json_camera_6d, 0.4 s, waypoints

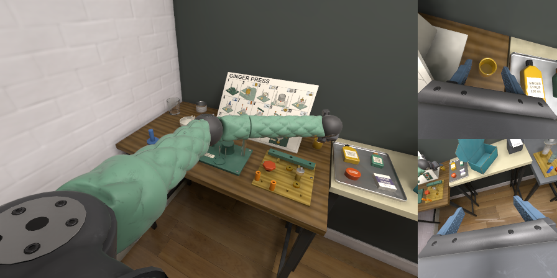R 678 240 -2, 33 13 93, 88 32 -36, 110. L 558 -10 962, 35 20 92, 88 28 -39, 67. Base. Head 41 35. Camera 616, -1 -82 -58
{"right": {"position": [0.678, 0.240, -0.002], "rotation": [0.340, -0.940, 0.007, 0.879, 0.316, -0.358], "gripper": 0.110}, "left": {"position": [0.558, -0.010, 0.962], "rotation": [0.330, -0.941, 0.077, 0.877, 0.275, -0.393], "gripper": 0.067}, "base": [0.000, 0.000, 0.000], "head": [0.711, 0.611]}

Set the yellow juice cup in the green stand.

{"right": {"position": [0.678, 0.240, -0.002], "rotation": [0.340, -0.940, 0.008, 0.879, 0.314, -0.359], "gripper": 0.110}, "left": {"position": [0.571, 0.020, 1.003], "rotation": [0.326, -0.942, 0.086, 0.877, 0.267, -0.399], "gripper": 0.067}, "base": [0.000, 0.000, 0.000], "head": [0.711, 0.611]}
